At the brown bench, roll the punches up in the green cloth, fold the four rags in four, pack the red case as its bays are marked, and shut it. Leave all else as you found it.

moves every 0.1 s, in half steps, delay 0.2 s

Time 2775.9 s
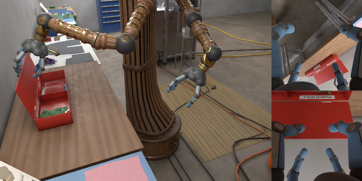C531 R348608499450584482469462413094t500443679i557500679m500557679r443500679e483577505 L558651490443581485529502404159t500589679i590500679m500410679r410500679e594571603

R470498506
hold
hold
hold
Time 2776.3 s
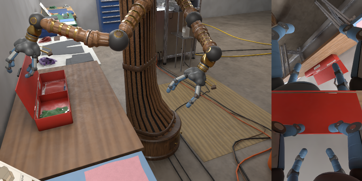C531 R338608500449584482469462413094t500443679i557500679m500557679r443500679e475573506 L558651490443581485529502404159t500589679i590500679m500410679r410500679e595572603

R499506502t500503500i498500500m500498499r502500500
R499514504i496500500m500495499r504500500
R499518504t500502500i498500500m500497500r501500500
R499518504t500505500i496500500m500495500r504500500
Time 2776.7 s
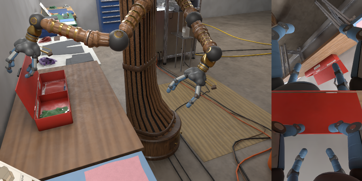C531 R338608500449584481469462413093t500443679i556500679m500556679r444500679e475574506 L558651490443581485529502404159t500589679i590500679m500410679r410500679e595572603

R499516504t500502500i498500500m500498500r502500500
R499516504t500505499i492500499m500493499r508500499
R499518502t500504500i497500500m500496500r503500500
R499518502t500504500i496500500m500496500r504500500
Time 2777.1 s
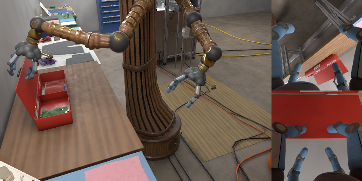C531 R338613500449584481469462413084t500448679i552500679m500551679r447500678e475576507 L558651490443581485529502404159t500589679i590500679m500410679r410500679e595572603

R499518502t500504501i497500501m500498501r503500501
R499516504t500502499i496500499m500496499r504500499
R499512504t500501500i499500500m500498500r501500500
R499508504t500505500i496500500m500495500r504500500
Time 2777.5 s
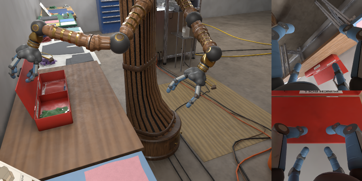C531 R338617500449584481469462413074t500453679i548500679m500547679r452500679e476578509 L558651490443581485529502404159t500589679i590500679m500410679r410500679e595572603

R500506504t500504501
R500504504t500504500i496500500m500496500
R499504504t500503500i496500500m500497500r504500500
R497506503i498500500r502500500
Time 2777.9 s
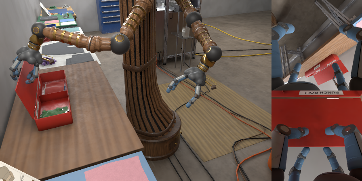C531 R338619500449584481469462413065t500457679i544500679m500542679r456500678e476579509 L558651490443581485529502404159t500589679i590500679m500410679r410500679e595572603

R499508504t500506498i493500498m500492498r507500498
R499506502t500504500i496500500m500496500r503500500
R499506502t500504501i497500501m500497501r503500501
R499506504t500503501i498500501m500497501r502500501
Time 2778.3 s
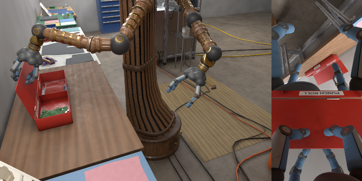C531 R338621500449584481469462413057t500461678i540500678m500538678r460500678e476580510 L558651490443581485529502404159t500589679i590500679m500410679r410500679e595572603

R499506504t500503500i496500500r504500500
R499504502i499500499m500498499r501500499
Rt500505498i494500498m500494497r506500498e499494497
Rt500501500i499500500m500499500r501500500
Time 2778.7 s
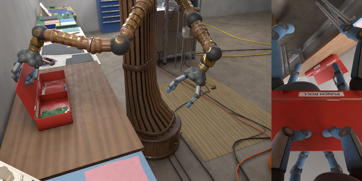C531 R338622500449584481469462413048t500466679i535500679m500534679r464500679e476580510 L558651490443581485529502404159t500589679i590500679m500410679r410500679e595572603

Rt500501500i499500500m500498500r501500500
Rt500504498i495500498m500494498r505500498
R500498504t500499501i499500501m500501501r500500501
R506496507t500500501i500500501m500500501r500500501
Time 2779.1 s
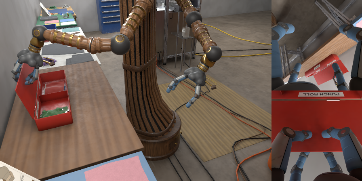C531 R338623500449584481469462413043t500469678i532500678m500531678r467500678e476580510 L558651490443581485529502404159t500589679i590500679m500410679r410500679e594571603

R514494509t500502499i497500499m500497499r503500499
R519494511t500500501i500500501m500501501r501500501
R521494512t500499501i500500501r498500501
R522496510t500501500i499500500m500497499r501500500
